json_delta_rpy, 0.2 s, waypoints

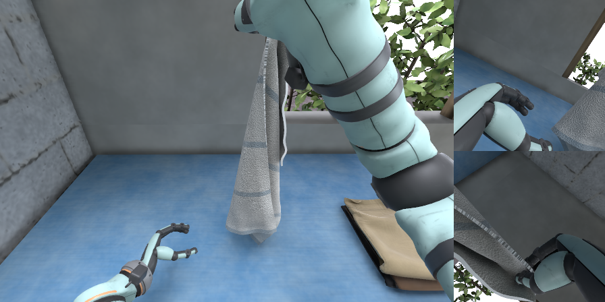R 562 -74 1365, 81 -56 -17, 57 82 0, 0, tips 15 32 104, 18 43 104, 3 39 105. L 467 92 935, 40 -87 -28, -91 -42 0, 50, tips 12 -8 105, 18 -71 105, 3 -71 105. Base. Head 0 26. Camera 153 1 1388, 84 0 -55, 0 -100 0

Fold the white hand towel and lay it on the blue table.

{"right": {"position": {"x": 0.0, "y": -0.1, "z": 0.1}, "thumb": {"thumb_x": 4.5, "thumb_y": 39.9, "thumb_z": -26.3}, "index": {"index_x": -2.1, "index_y": -24.1, "index_z": -15.0}, "middle": {"middle_x": 1.5, "middle_y": -14.0, "middle_z": -9.5}}, "left": {"thumb": {"thumb_x": 0.1, "thumb_y": 0.2, "thumb_z": 0.0}, "index": {"index_x": 0.0, "index_y": -0.2, "index_z": 0.0}, "middle": {"middle_x": 0.0, "middle_y": -0.2, "middle_z": 0.0}}, "base": {"forward": 0.0, "left": -0.1, "turn_left": 0.0}}
